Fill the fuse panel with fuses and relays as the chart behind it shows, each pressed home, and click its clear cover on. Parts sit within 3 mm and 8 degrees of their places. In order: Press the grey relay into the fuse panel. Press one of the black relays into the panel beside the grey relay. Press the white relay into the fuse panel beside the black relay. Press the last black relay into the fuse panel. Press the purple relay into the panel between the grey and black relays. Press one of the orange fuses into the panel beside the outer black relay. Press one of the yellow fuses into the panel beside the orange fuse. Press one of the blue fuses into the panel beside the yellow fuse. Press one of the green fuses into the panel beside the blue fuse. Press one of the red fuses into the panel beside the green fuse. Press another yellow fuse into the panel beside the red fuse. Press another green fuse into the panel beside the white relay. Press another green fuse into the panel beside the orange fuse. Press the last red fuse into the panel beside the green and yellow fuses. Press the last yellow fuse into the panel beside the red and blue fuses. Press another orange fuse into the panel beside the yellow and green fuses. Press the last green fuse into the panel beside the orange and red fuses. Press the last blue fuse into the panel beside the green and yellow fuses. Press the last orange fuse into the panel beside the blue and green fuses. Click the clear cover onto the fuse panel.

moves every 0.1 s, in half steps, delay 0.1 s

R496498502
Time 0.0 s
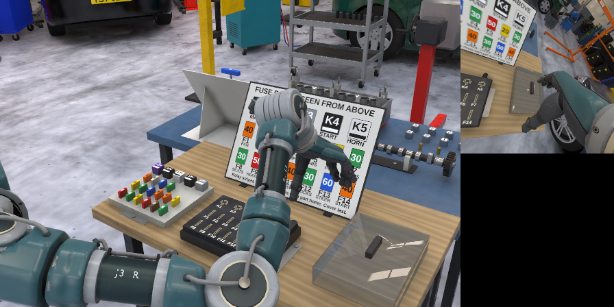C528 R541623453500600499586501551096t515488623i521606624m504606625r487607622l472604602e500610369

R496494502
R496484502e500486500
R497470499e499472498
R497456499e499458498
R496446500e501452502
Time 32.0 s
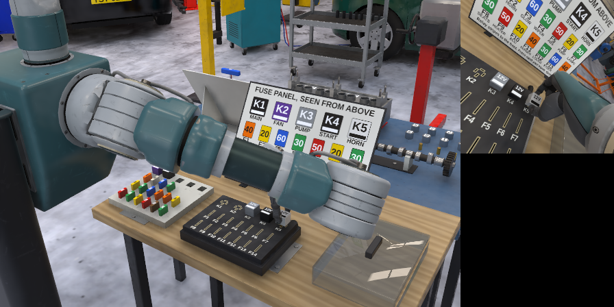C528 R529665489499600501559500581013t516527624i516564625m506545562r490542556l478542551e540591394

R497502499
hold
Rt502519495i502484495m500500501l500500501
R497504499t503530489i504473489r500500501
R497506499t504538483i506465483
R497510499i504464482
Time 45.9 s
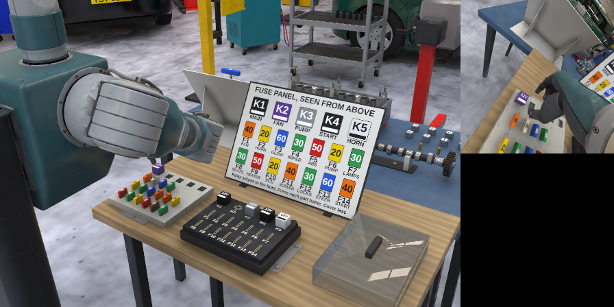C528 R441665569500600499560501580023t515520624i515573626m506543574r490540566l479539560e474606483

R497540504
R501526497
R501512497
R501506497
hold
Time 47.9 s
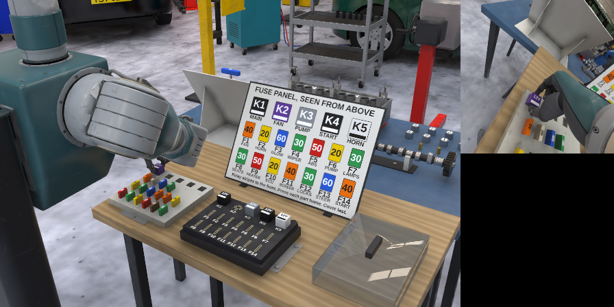C528 R440673571500600500560500580014t515526624i515567626m506543574r490540566l479539560e471608482

R500496496t500504499i500494498r500500499l500500499
R500482496t501510498i501490497m500500497r500500497l500500498
R502464495t501514497i501488497l501500497
R511440486i502488497m500500497r500500497e539482503
R525426473t501513497i502487497m500500497r500500497l501501497e565478498
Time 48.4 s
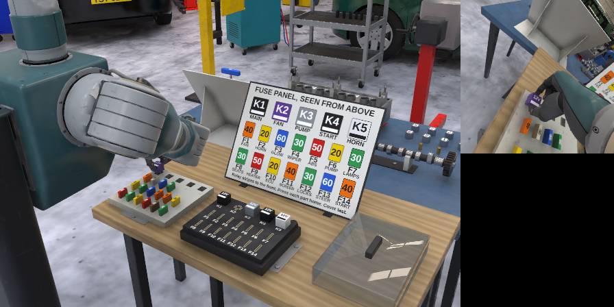C528 R440668570500600500560500580012t515526624i515565625m506543571r490540563l479539557e475607482

R547434451m500500497e595474490
R566454433m500500497r500500497l500500498e609482472
R577476421m500500497r500500497l500500498e606500454
R578490418e595518439
R578500418m500500497r499501497l500501498
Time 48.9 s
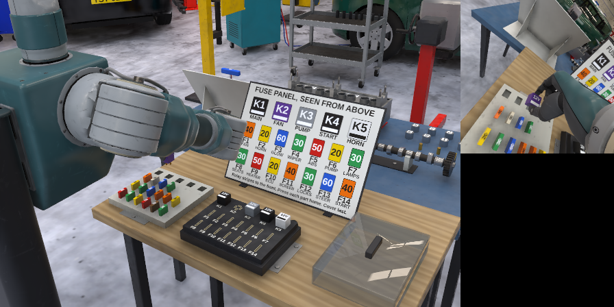C528 R454656556500600501560499580012t515526624i515564626m506543567r491540559l479539554e500605473

R578502418
R578502418
R577500419m500501498r500501499l500501499e578496423
R577500421e575488420
R577500421e570484415
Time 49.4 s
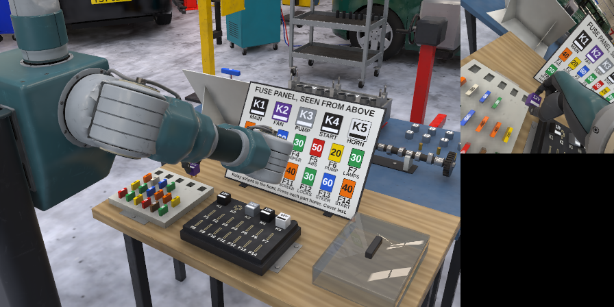C528 R475656536500600501560499580013t515526624i515564626m506544564r490541557l478541552e521606454

R576500422m500501499r500502499l500501499
R574502423
R567506428
R560510436
R547518449e528484433
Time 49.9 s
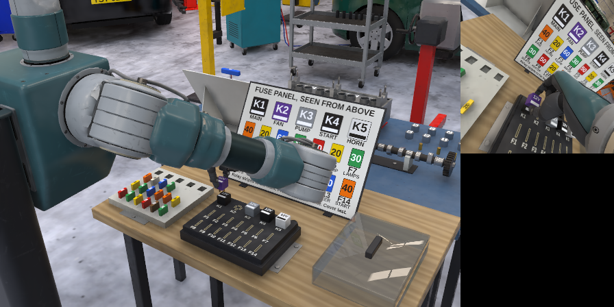C528 R494656517500600501560499580013t515526624i515564626m506545562r490543556l478542551e534603431

R536524463
R519522480
R506518490498500501500
R500512496
R497506499
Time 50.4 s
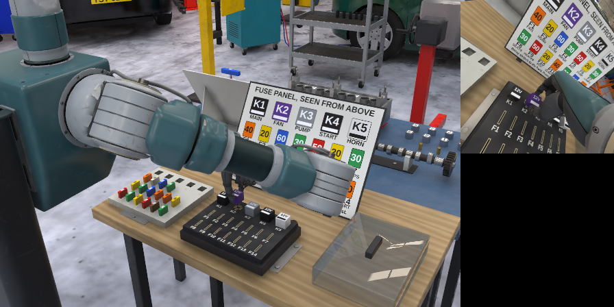C528 R501662510500600500559500580013t515526624i515564626m506545562r490543556l478542551e536602424

hold
hold
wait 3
R496498502
R495498503
hold
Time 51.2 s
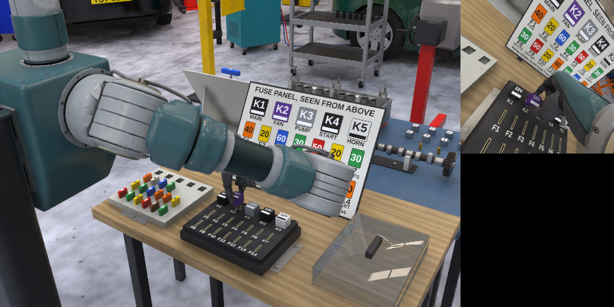C528 R501662510500600500559500580013t515526624i515564626m506545562r490543556l478542551e536602424

R497500499
hold
hold
R500500500
R503504501
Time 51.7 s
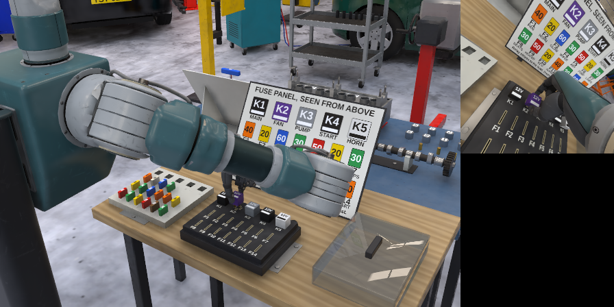C528 R501662510500600500559500580013t515526624i515564626m506545562r490543556l478542551e536602424

R501508502
R498510501
R496510500
R497508499
R497506499
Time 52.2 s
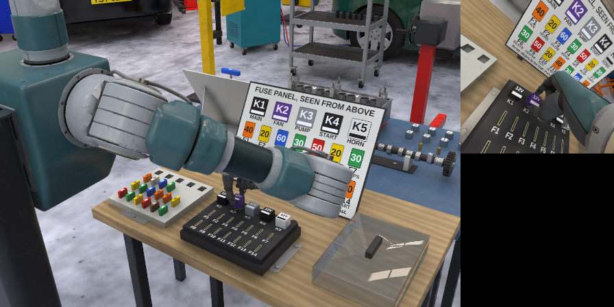C528 R501664510500600500559500580013t515526624i515564626m506545562r490543556l478542551e535603424

hold
R497502499
hold
Rt501517495i502484495m500500501
R499504498t503529490i505474489m500500502r500500501l501499501
R499506498t504537484i506466483m500500501
R499510498i503465482
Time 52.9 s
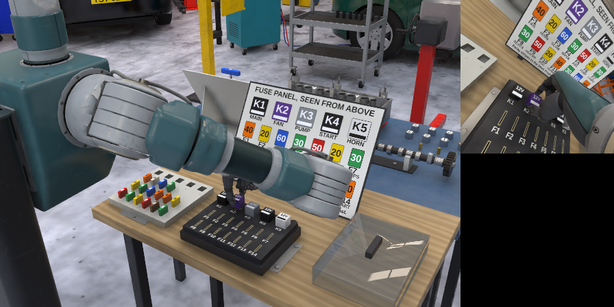C528 R502665510500600500560500580012t517527624i523564626m506545564r490543556l478541551e535603423

R496512500t502537484i499465482r499500499l500501500
R497516499t505536484m500500499l500501499
R499520498
R501526497498500501500
R500530496
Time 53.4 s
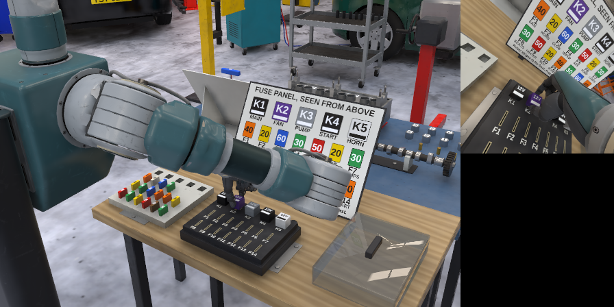C528 R501666511500600501559500581012t514527624i516563625m506545563r490543556l478542551e535604424

R500526496
hold
R499522498
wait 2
R498514496t502519494i503481493
R498504496t500501500i500499500
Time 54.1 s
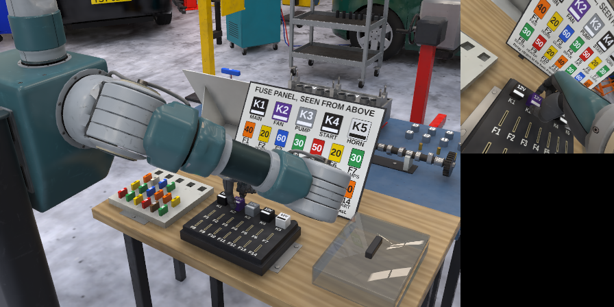C528 R501667510499600501559500581012t514527624i515563625m506545563r490543556l478542551e535605423

R497502499t500499500i500501500
R497500499t500499500i500501500
R496494497t500499500i500502500
R496484497t500498500i500502500e506488499
R497476499t501494500i500508500m500499504r500499504l500499503e507484501
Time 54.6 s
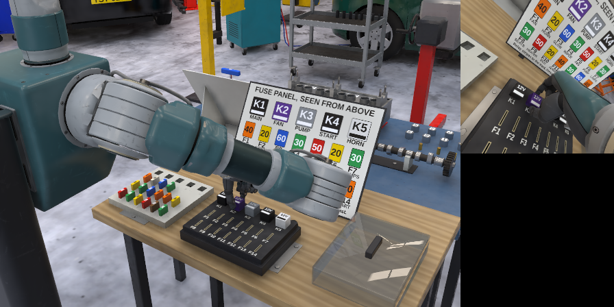C528 R501666510499600500559501580017t514524624i515567626m506545563r490543556l478542551e535604423

R497472499t501496500e507484501
R497474499i500505500m500500506r500498507l501498506
R497480499m500500506l500499503
R498488501m500500506r500501503l500500503
Rm500500502r500500502l500500502
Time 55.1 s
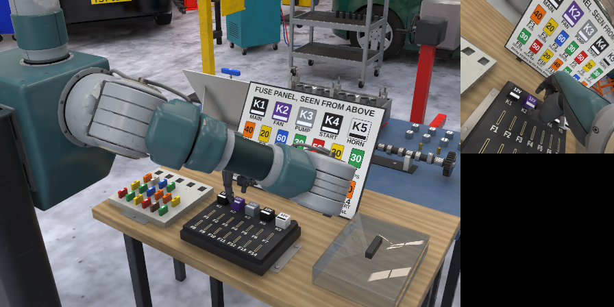C528 R502661510499600500559501580024t515520624i515573625m506544571r490541563l478540556e536601424

Rm500500502r500500502
Rm500500502
R496498500t500502501i500497500r500499502l501499502
R484488503t500508501i500491500
R473476508500498500500t500511500i500488500m500500501
R460474515500488500500t500505499i500495499
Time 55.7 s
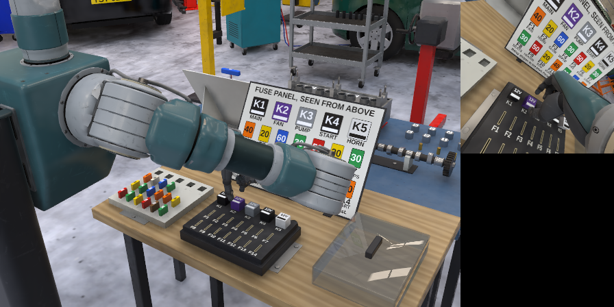C528 R499658511499600500559501581014t515526625i515566626m506544574r490540566l479539560e536601426

R457482516500476500500t501517495i502483495m500500498r500501498l500501498
R456490514502466499500t500503500i500498500m500499500r500501500l501500500
R460494513502462499500t501507498i501492498m500500499r500500499l500500499
R460496513500460500500t502515494i503485493m500500497r500500497l500500498e505484511
R460496515500460500500t500497501i500502501m500500501r500500501l500500501e505482515
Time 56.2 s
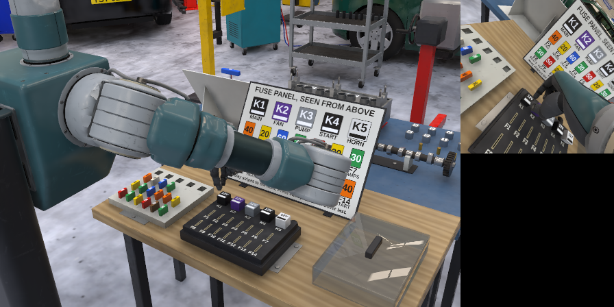C528 R489656515499600500534500594000t516539621i517552622m506544572r490540565l479539558e536600429

R460498515500460500500t500503500i500498500m500500499r500500499l501500500e504484513
R460500513502462499500t499492503i498510503m500500503r500500502l500500502e502488514
R460500513502462499500l500500501e501488515
R460498513500460500500
R460498515500460500500
